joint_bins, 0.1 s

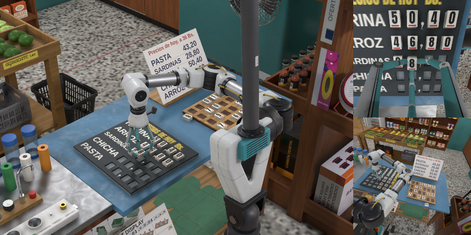R joints 91 14 -80 89 -96 98 104, 502 85 47, 0 1 -100, -87 50 0, 29, tips 0 -21 200, 18 10 200, -18 10 200. Torso joints 256. Base. Camera -830 1106 1383, 60 -56 -57, -67 -74 1

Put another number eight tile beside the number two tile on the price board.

127 128 127 128 127 127 126 20 128 128 128 128 128 128 128 128 128 128 128 128 128
